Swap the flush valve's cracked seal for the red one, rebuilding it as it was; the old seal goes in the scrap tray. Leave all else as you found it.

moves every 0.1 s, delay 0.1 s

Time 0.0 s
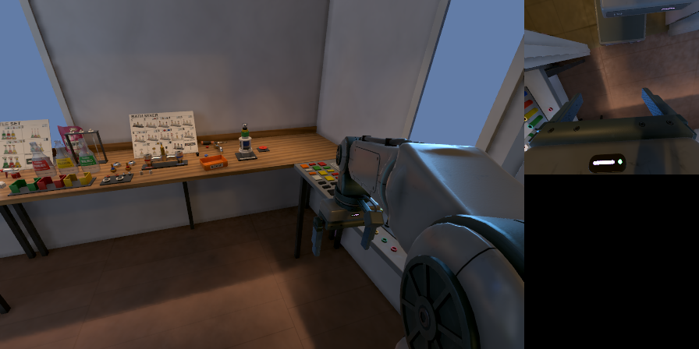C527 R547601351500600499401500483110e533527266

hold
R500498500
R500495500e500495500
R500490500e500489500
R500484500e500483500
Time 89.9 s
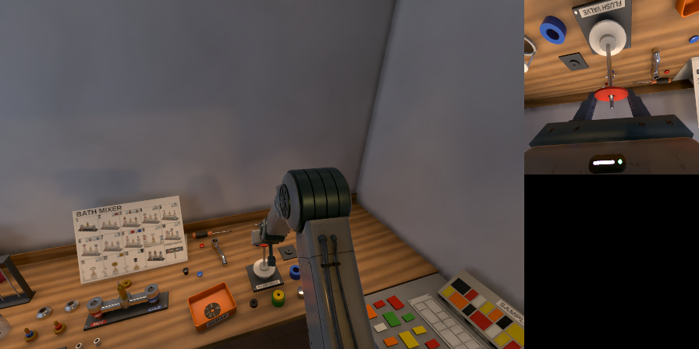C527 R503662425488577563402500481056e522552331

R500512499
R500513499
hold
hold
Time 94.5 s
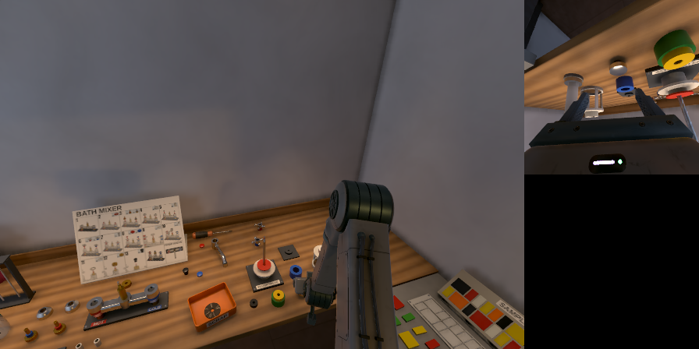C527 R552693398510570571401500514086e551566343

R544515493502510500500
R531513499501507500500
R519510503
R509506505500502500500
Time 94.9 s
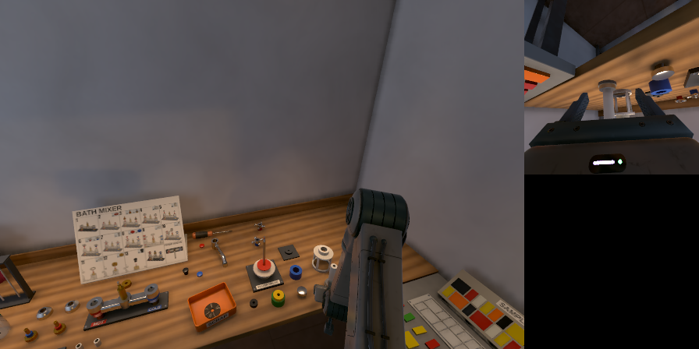C527 R566698397518568571403500524086e558572345

R504504505500501500500
hold
hold
hold
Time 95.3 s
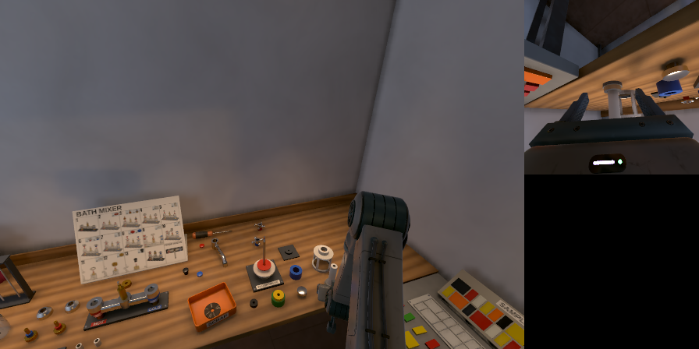C527 R567699399518568571403500525086e558573345

R501505507
R503510516500500500486
R505514524
R505515527
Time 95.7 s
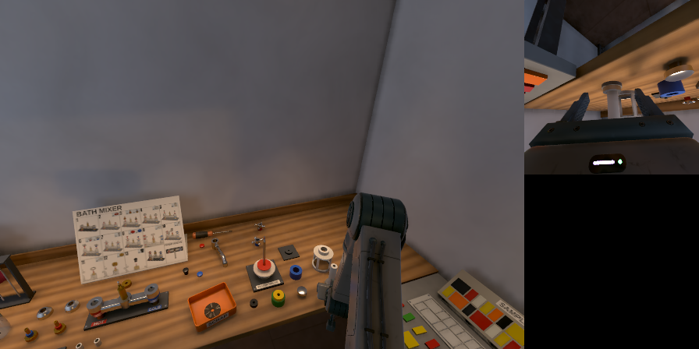C527 R568702403518568571403500525072e558577347

R504513521
R503509514
R503505508e504505501
R501503504e504503500
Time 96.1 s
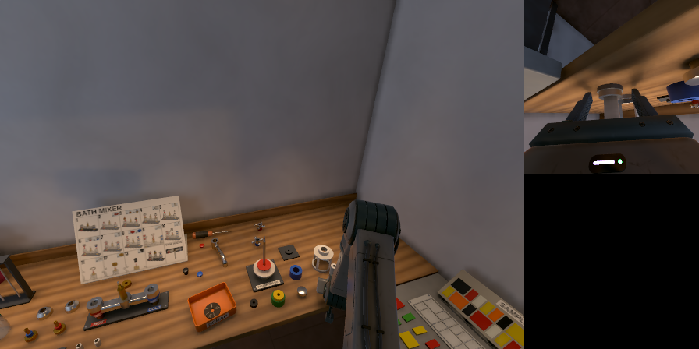C527 R570706412518568571403500525072e559582350

R501502502
hold
hold
R500501500500500500466
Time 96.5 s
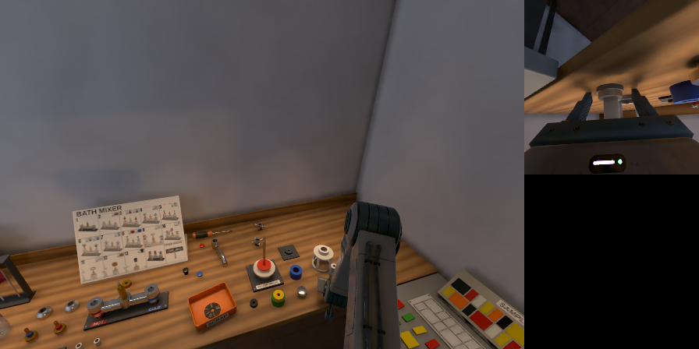C527 R570707413518568571403500525072e560582350

hold
hold
hold
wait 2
R500494500
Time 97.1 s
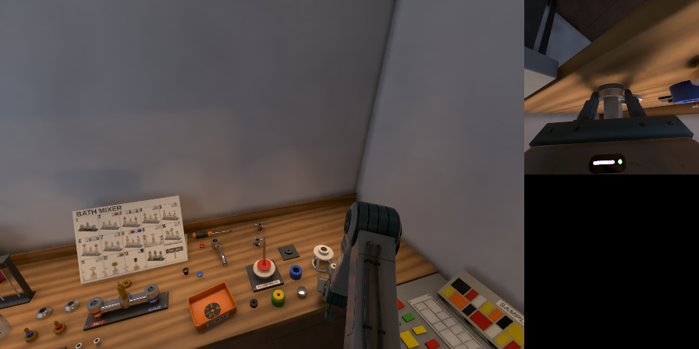C527 R570707413518568571403500525047e559582350

R499485500
R495474500500499500500
R489465502500497500500
R480459504500496500500
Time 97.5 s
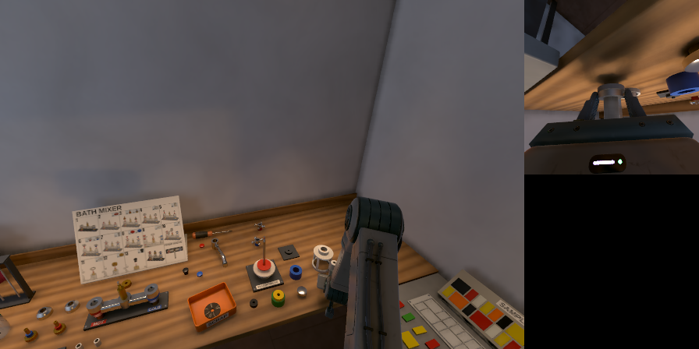C527 R568696413517568571403500523047e557573345

R472457505500495500500
R465458506500493500500
R462460507500493500500
R460462508500492500500
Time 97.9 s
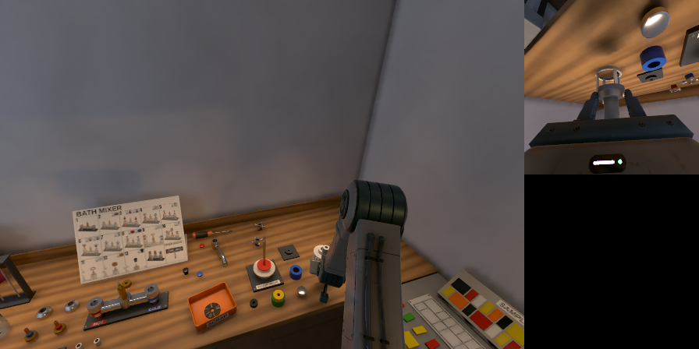C527 R556680415511569572401500516047e548558337

R458464508500491500500
R456466508501492500500
R455467508501492500500
R454469509500491500500
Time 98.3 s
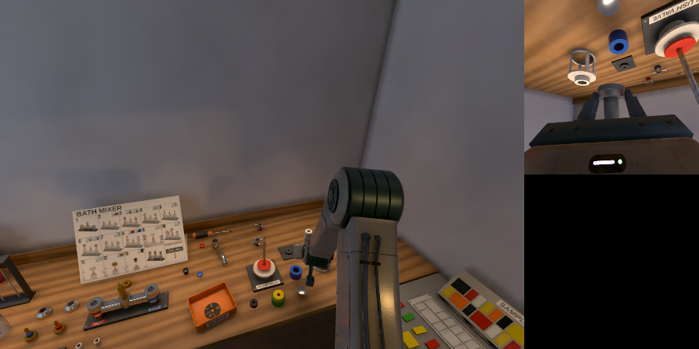C527 R538665418503568573400500504047e538549328

R453470509500491500500
R452473508500491500500
R452476508500491500500
R457483508500492500500
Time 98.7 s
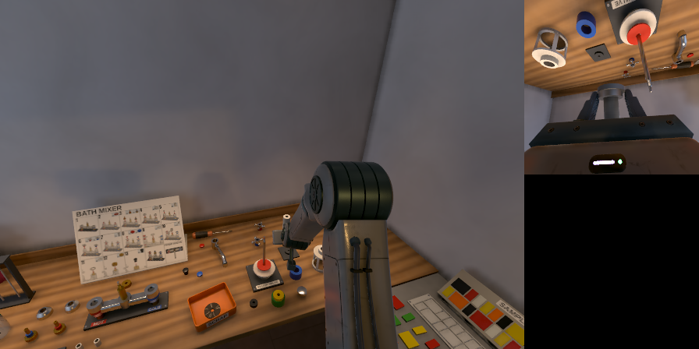C527 R515651422492568572401500489047e530545323

R465490506500493500500
R475499504
R485506503501498501500
R493508502
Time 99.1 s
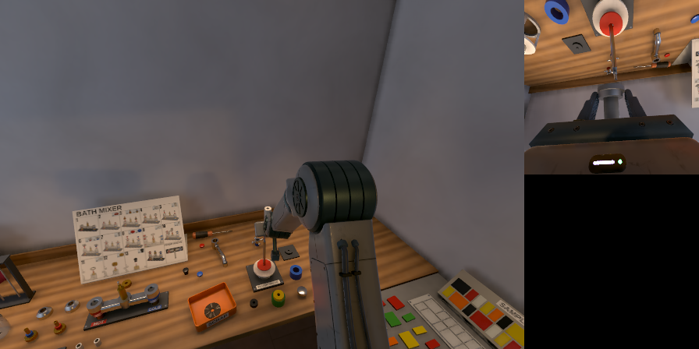C527 R504649424487568572402500482047e525546324

R499506500500499500500
R501503499
hold
hold
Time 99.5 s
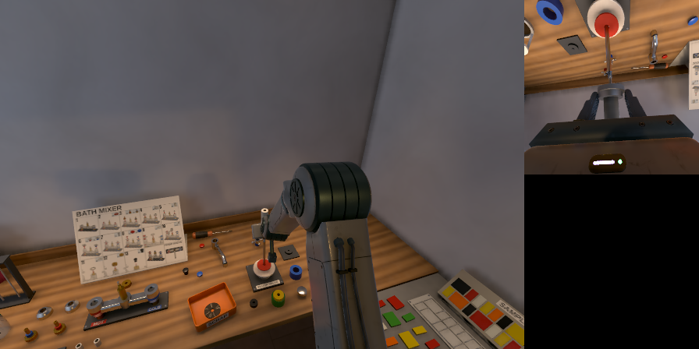C527 R503650424486568572402500481047e526546325

hold
R500504499
R499508498
R500513499
